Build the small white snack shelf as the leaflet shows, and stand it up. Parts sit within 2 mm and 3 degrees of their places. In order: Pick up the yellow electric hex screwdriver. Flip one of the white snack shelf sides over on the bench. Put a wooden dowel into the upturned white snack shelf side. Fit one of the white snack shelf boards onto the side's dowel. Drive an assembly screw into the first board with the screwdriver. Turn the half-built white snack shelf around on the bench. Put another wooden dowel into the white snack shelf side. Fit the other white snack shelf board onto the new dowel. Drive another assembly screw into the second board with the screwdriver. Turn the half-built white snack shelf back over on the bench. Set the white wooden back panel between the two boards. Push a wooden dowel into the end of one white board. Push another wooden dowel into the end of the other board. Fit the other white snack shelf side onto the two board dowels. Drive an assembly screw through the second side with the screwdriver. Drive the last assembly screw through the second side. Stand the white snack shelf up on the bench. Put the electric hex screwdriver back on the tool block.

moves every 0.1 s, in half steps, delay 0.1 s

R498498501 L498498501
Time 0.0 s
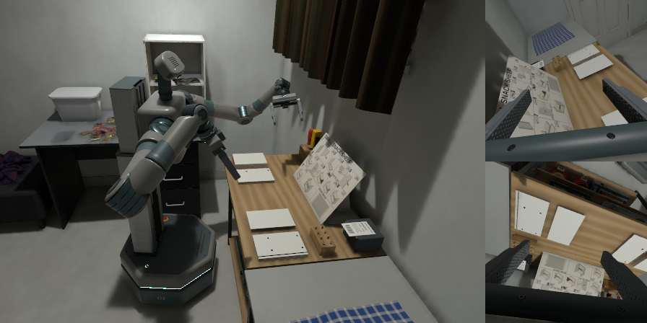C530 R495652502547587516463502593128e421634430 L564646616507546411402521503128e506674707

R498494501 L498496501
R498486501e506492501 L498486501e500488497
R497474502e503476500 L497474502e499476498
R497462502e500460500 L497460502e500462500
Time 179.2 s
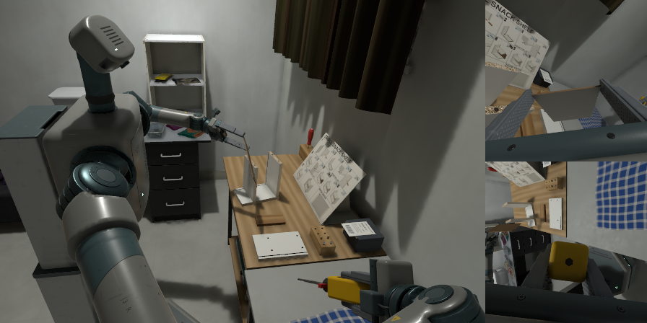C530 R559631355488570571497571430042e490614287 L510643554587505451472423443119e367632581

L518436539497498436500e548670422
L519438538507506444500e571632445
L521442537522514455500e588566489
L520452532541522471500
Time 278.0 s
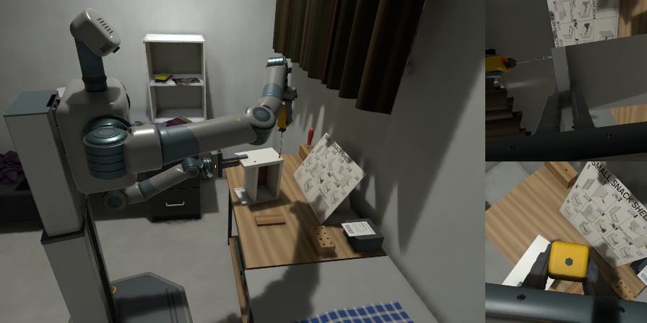C530 R551626567525593528575500434042e513592470 L511673563593499537501600500015e371699514

R497516500
R498512497
R498504497
hold
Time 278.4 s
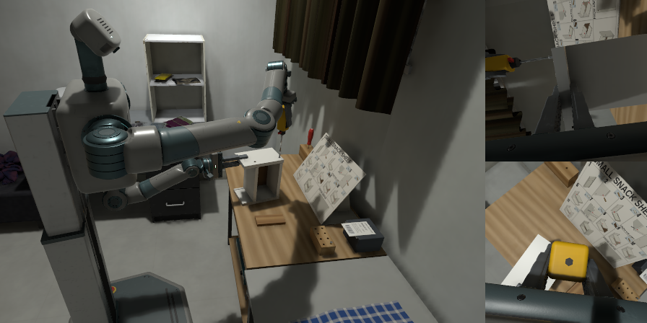C530 R551629567525593528575500434042e514594470 L511673563593499537501600500015e371699514

hold
hold
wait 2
R498496497
hold
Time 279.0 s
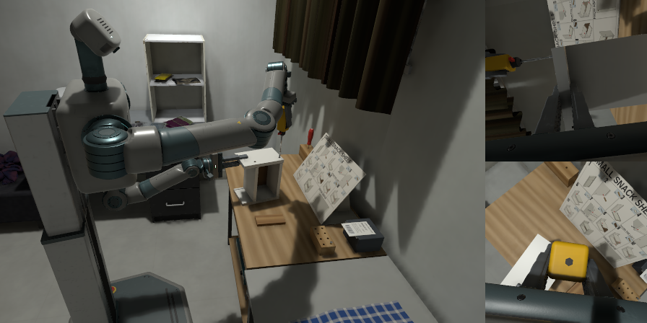C530 R551630567525593528575500434042e514594469 L511673563593499537501600500015e371699514

hold
R498500497
R498504497
R499510498
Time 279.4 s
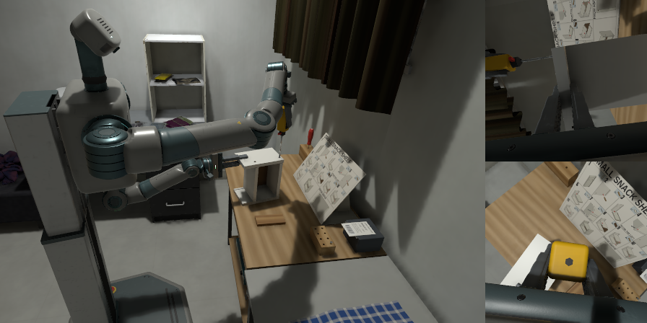C530 R551630566525593528575500434042e514594469 L511673563593499537501600500015e371699514

R499512498
R498514497
R499518498
R499520498
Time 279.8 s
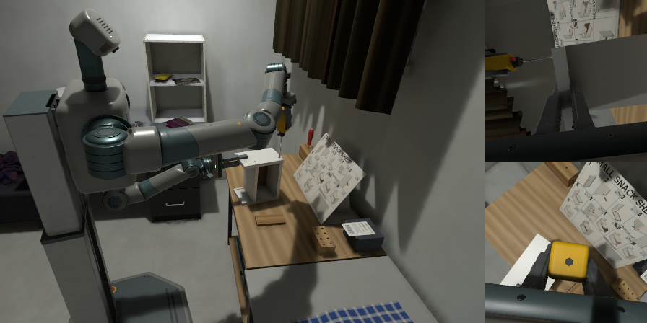C530 R551631566526592529575500434042e514595469 L511673563593499537501600500015e371699514

R500522497
R500522497
R500522497
R500522497
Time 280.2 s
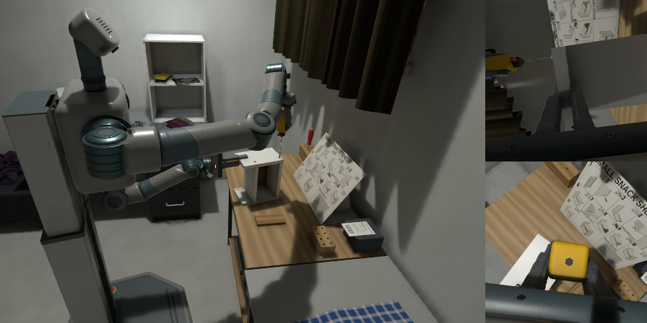C530 R551631567526592530576500435042e514595468 L511673563593499537501600500015e371699514

R500522497
R500522497
R500522497
hold
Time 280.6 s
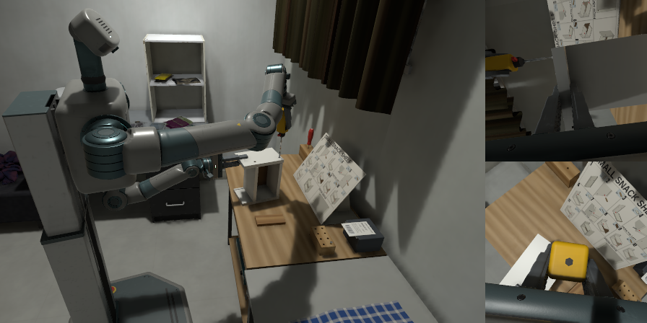C530 R551632567526592530576500435042e514596468 L511673563593499537501600500015e371699514

R500522497
hold
hold
R499520496
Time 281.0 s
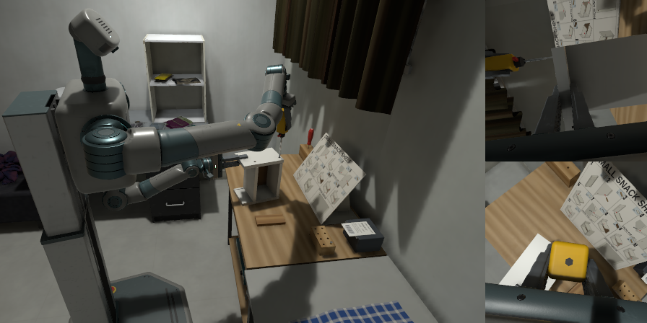C530 R551632567525592530576500435042e514596468 L511673563593499537501600500015e371699514

R499520496
R499522496
hold
R500520497
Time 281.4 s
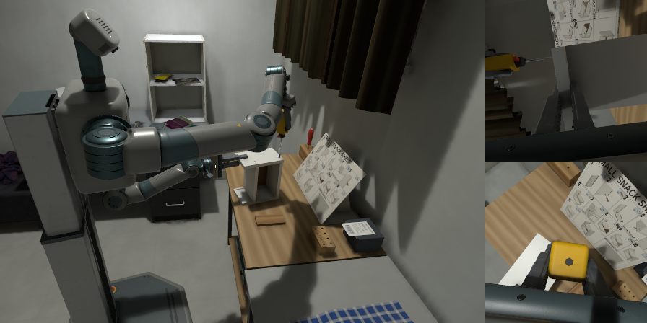C530 R551633567526592530576500436042e514596468 L511673563593499537501600500015e371699514

R502520496
R502520496
R500520497
R500520497
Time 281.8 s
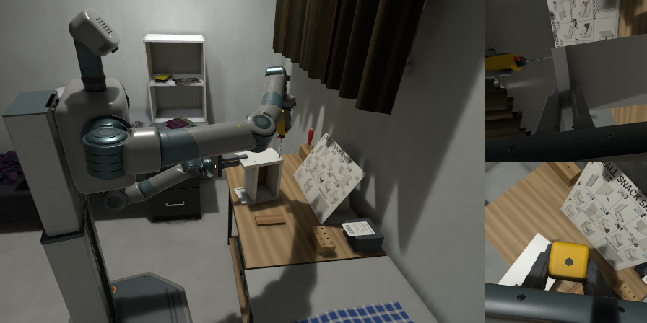C530 R551634567525592530577500436042e514597468 L511673563593499537501600500015e371699514

R500520497
R500520497
R501520494
R501520494
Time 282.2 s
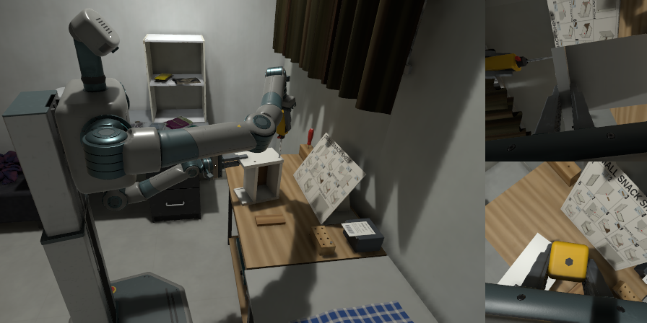C530 R551634567525592530577500436042e514597468 L511673563593499537501600500015e371699514

R502520496
R500520497
R500522497
hold
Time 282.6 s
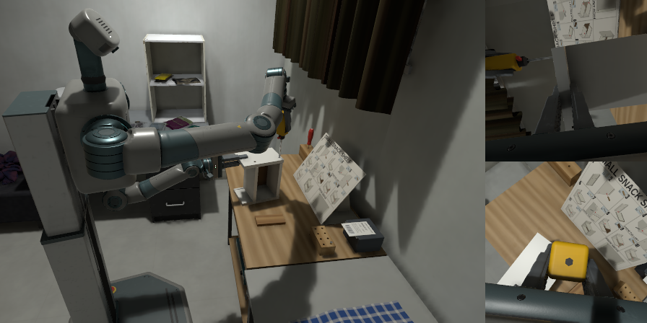C530 R551635567525592530577500436042e514597468 L511673563593499537501600500015e371699514

hold
R502520496
R502522496
hold
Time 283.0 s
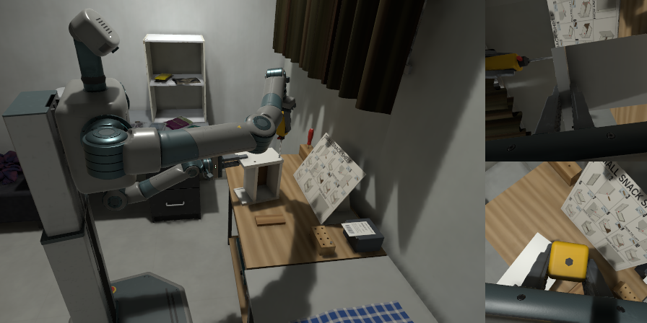C530 R551635567525592530577500436042e514598468 L511673563593499537501600500015e371699514

hold
R500520497
R500520497
R500522497
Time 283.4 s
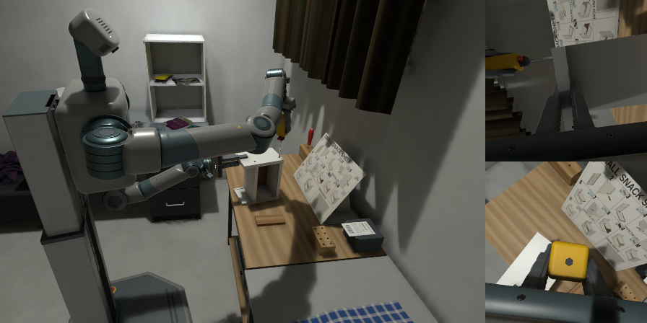C530 R551636567525592530577500437042e514598468 L511673563593499537501600500015e371699514

hold
hold
R502520496
R502522496
